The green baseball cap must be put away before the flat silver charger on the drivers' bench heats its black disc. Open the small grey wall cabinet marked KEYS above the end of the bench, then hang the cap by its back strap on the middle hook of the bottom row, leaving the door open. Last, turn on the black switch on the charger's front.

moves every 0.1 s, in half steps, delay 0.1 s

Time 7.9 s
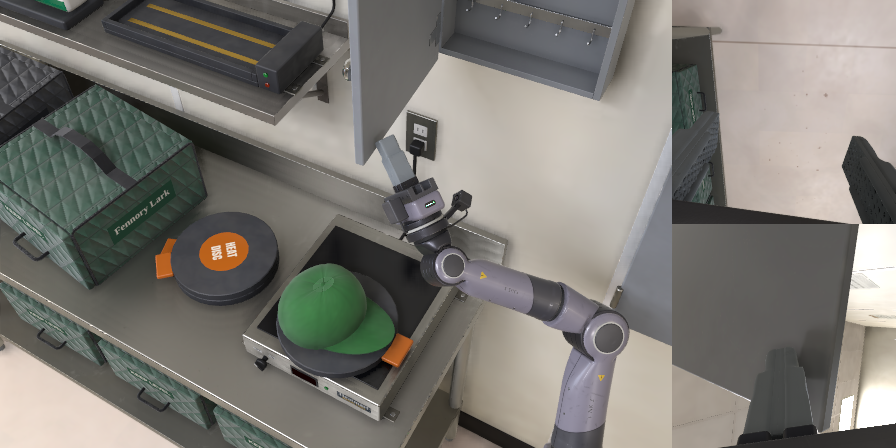C549 R507694459459438567468579553000e592762413 L437772321500600501436501423094e465752264

R524574489481496488500
R527564487484500489500
R518542491490500492500
R507520496495500496500
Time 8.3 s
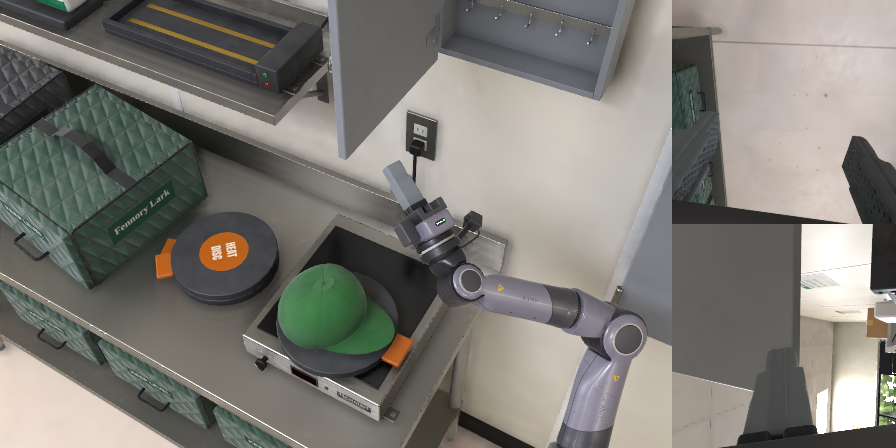C549 R511707457454449573473586543000e602766414 L437772321500600501436500423094e465752264

R503506501
hold
hold
R502516499499498498500
R503536498495496496510
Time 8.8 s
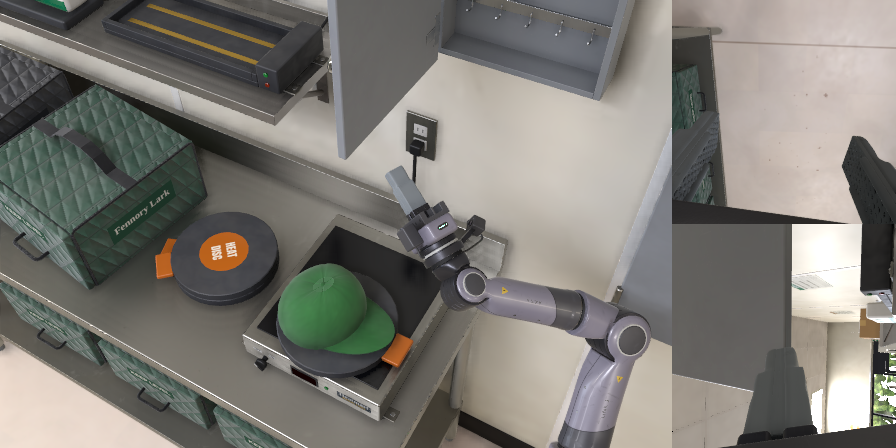C549 R512709457453450573473587542000e603767414 L437772321500600501436500423094e465752264

R507566496493494493506
R507592493488490489508
R507608493487488487500
R508614495487488487509
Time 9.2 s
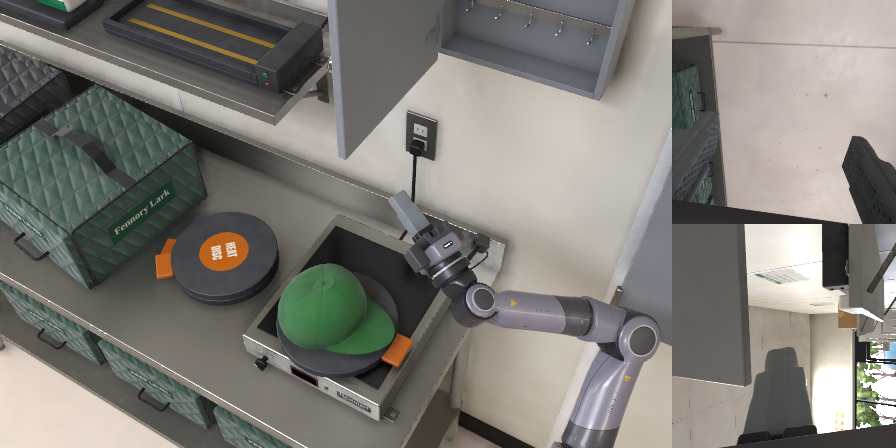C549 R513727456445460573477591533010e611775418 L437772321500600501436500423094e465752264

R508614495487486487500
R509614492486486485500e537574524
R509614492486488485500e531578523
R509614492486488485504
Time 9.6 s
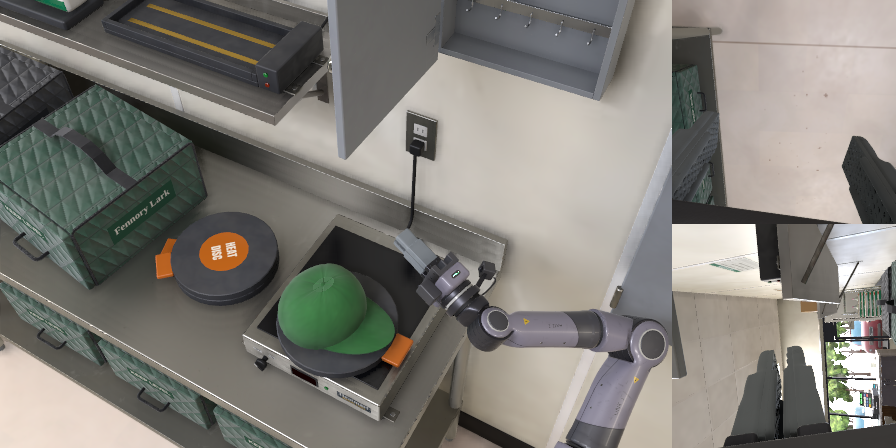C549 R515752455435473571484596522008e619790423 L437772321500600501436500423094e465752264

R509614492487486487500
R509614492485486488503
R509614492485488488500
R509612492486488485500
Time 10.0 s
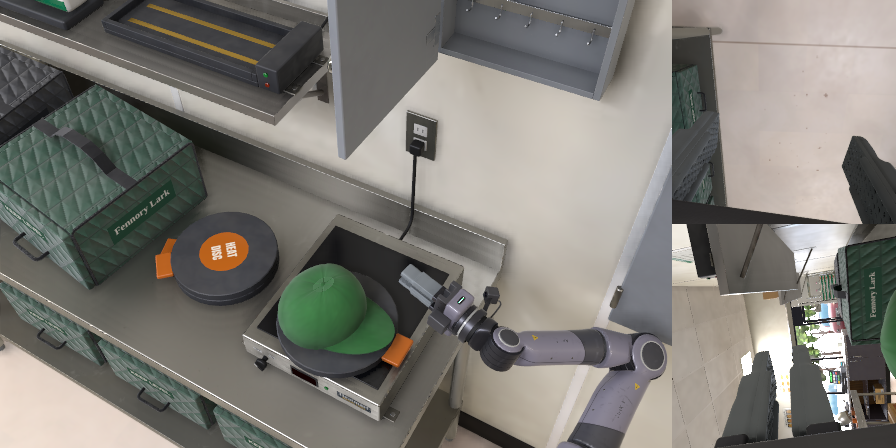C549 R517777453426487566492599510015e624811425 L437772321500600501436501423094e465752264

R509614492486488485500
R509614492487486487504e509616477
R509610492487488487500e512606466
R510602494487490487500e513588461
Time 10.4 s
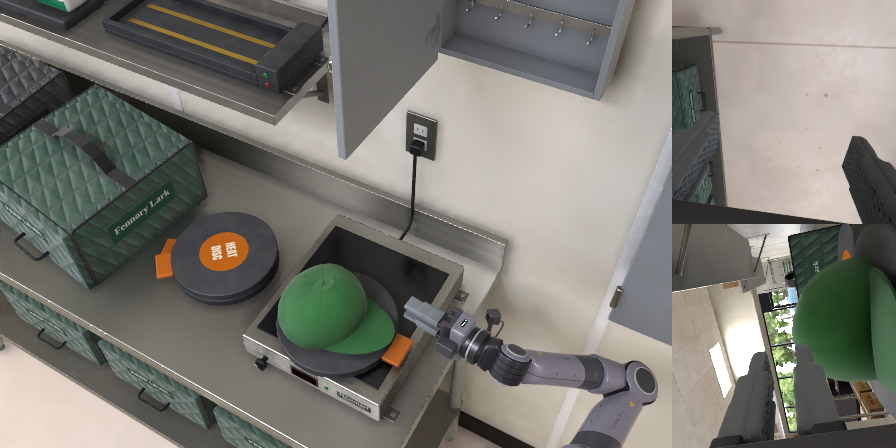C549 R519801451419501559502600500019e626836421 L437772321500600501436500423094e465752264

R508576495492492491500e511558465
R505548497494494494500e510532475
R502522499
R500508500
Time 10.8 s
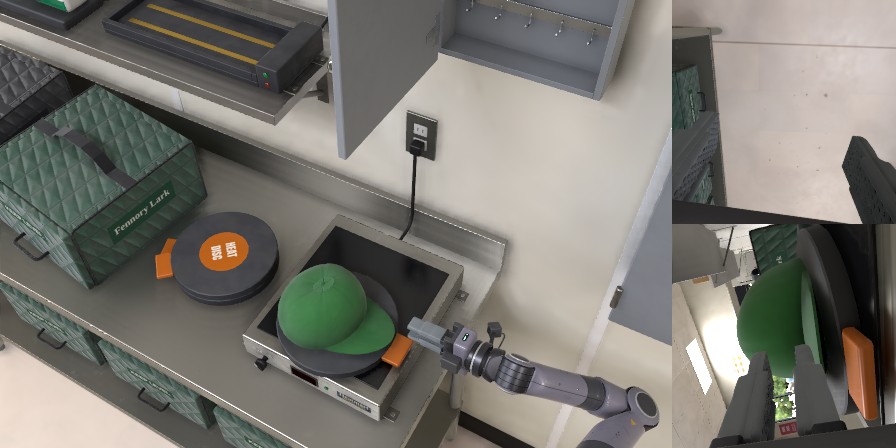C549 R520813450417508555506600495019e628845415 L437772321500600501436500423094e465752264

hold
hold
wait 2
R497504502
R490512504
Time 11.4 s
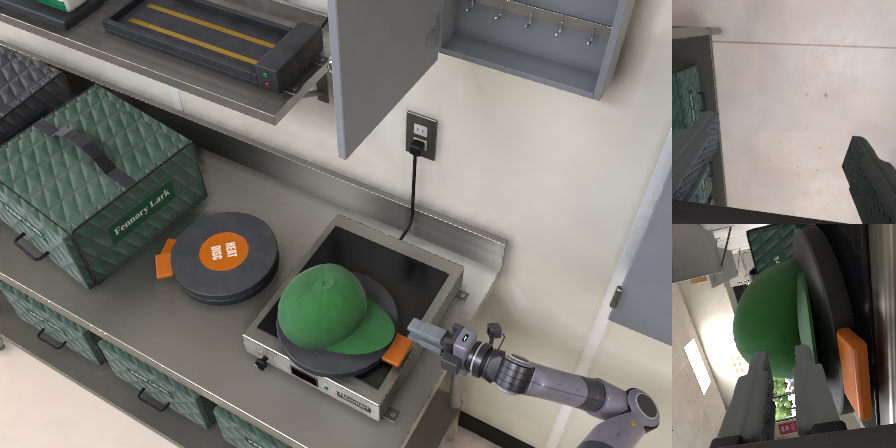C549 R520814450417508555507600495019e628845415 L437772321500600501436500423094e465752264

R483524506500502500500
R478530509499504498500
R472524515499508498500
R471514518500514500500
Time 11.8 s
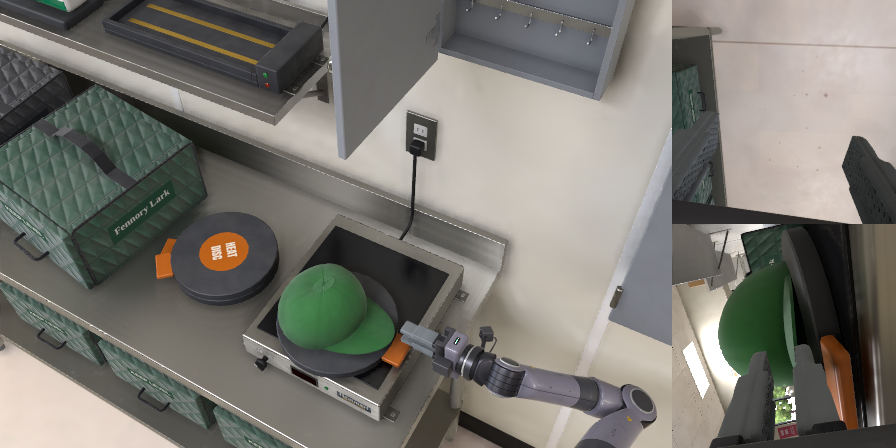C549 R515819452419509558507600495019e626843418 L437772321500600501436500423094e465752264

R471506518498516501500
R474500519498514501500
R482500516500512500500
R488502510500508500500e477494517
